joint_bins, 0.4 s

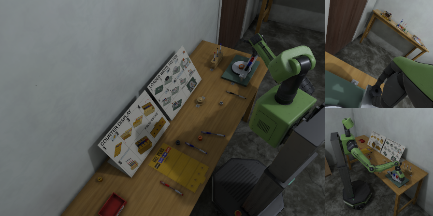R joints 34 38 70 -90 59, 548 -554 96, 0 0 -100, 23 -97 0, 13, tips 12 25 125, 18 62 126, 7 45 69, -10 41 61. Torso joints 689. Base. Camera -174 675 1294, 53 -29 -80, -60 -79 -11

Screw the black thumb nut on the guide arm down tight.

128 128 128 128 128 52 126 113 131 125 142 131 128 128 128 128 128 128 128 128 128 128
